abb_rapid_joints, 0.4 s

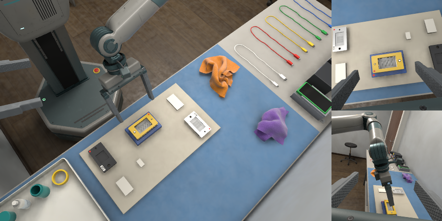R joints 49 30 1 126 -79 84 -12, 508 -126 380, 21 96 -21, 97 -19 12, 128. L joints 114 28 -112 118 -103 73 96, 619 99 150, 44 3 -90, 6 -100 0, 128. Torso joints 621. Camera 937 -75 894, -30 31 -90, 61 79 7
T_ROB_R: MoveAbsJ [49.3,29.7,0.8,125.9,-78.6,84.2,-11.8], vmax, fine, tool0;
T_ROB_R: g_MoveTo 128.0;
T_ROB_L: MoveAbsJ [113.7,27.5,-111.7,117.8,-103.2,72.5,95.8], vmax, fine, tool0;
T_ROB_L: g_MoveTo 127.9;
Set_torso [620.9];

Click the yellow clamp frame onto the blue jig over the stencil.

T_ROB_L: MoveAbsJ [114.7,27.7,-110.9,118.3,-101.7,73.2,95.6], vmax, fine, tool0;
